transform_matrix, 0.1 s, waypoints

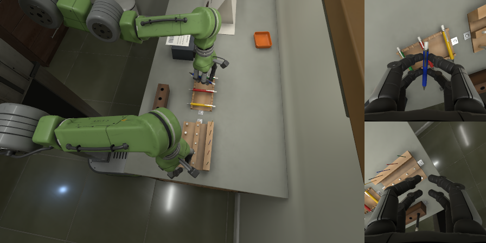R 520 -218 163, 11 -8 -99, -62 -79 0, 12, tips 18 -15 146, 18 14 147, -18 14 147, -18 -14 147. L 604 143 105, 8 -6 -99, -52 -86 1, 6, tips 19 11 146, 18 -10 146, -18 -11 146, -18 11 146. Base. Camera 561 -295 716, -7 37 -93, 100 6 -5
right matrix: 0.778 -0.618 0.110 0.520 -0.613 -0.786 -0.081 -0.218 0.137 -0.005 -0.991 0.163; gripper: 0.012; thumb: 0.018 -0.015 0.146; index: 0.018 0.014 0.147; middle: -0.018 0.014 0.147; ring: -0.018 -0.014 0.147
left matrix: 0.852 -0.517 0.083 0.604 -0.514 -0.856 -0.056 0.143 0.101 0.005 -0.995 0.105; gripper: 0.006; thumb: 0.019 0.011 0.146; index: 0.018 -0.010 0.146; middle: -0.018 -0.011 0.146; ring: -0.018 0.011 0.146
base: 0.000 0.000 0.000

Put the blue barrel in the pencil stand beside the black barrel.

right matrix: 0.780 -0.615 0.113 0.519 -0.610 -0.788 -0.079 -0.219 0.137 -0.007 -0.991 0.163; gripper: 0.013; thumb: 0.018 -0.014 0.146
left matrix: 0.630 -0.752 0.192 0.586 -0.711 -0.658 -0.247 0.112 0.312 0.019 -0.950 0.125; gripper: 0.000; thumb: 0.019 0.002 0.141; index: 0.018 0.005 0.138; middle: -0.018 0.005 0.138; ring: -0.018 -0.004 0.139
